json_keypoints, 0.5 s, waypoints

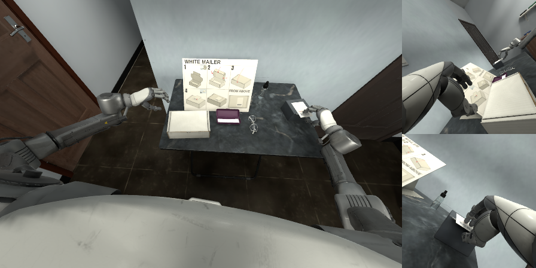R 724 -505 79, 68 21 -71, 68 21 71, 23, tips 15 30 134, 25 70 135, 7 70 135, -12 71 131. L 594 285 172, 36 -53 -77, -43 63 -64, 49, tips 13 -18 134, 25 -83 135, 6 -83 135, -11 -85 132. Base. Camera 123 11 700, 52 8 -85, 16 -99 0
{"right": {"points": [643.2, -529.6, 163.8, 709.7, -509.3, 63.7, 739.0, -500.3, 94.3], "thumb": [15.2, 30.3, 134.0], "index": [24.9, 69.6, 135.4], "middle": [6.7, 70.1, 135.5], "ring": [-11.5, 70.6, 131.2]}, "left": {"points": [551.5, 349.2, 264.0, 579.6, 307.1, 149.9, 609.3, 263.4, 194.0], "thumb": [13.3, -18.3, 133.8], "index": [24.6, -83.2, 135.1], "middle": [6.4, -83.5, 135.2], "ring": [-10.9, -84.7, 131.6]}, "base": [0.0, 0.0, 0.000]}

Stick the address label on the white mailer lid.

{"right": {"points": [646.4, -528.0, 163.8, 713.9, -507.9, 64.5, 741.2, -499.5, 93.0], "thumb": [15.3, 31.4, 133.8], "index": [24.7, 69.0, 135.1], "middle": [6.7, 67.5, 135.2], "ring": [-11.5, 67.6, 131.2]}, "left": {"points": [551.4, 349.2, 263.9, 579.5, 307.0, 149.9, 609.2, 263.3, 194.2], "thumb": [13.1, -18.1, 133.8], "index": [24.5, -83.3, 135.0], "middle": [6.5, -83.4, 135.3], "ring": [-10.9, -84.5, 131.6]}, "base": [-0.1, 0.0, 0.000]}
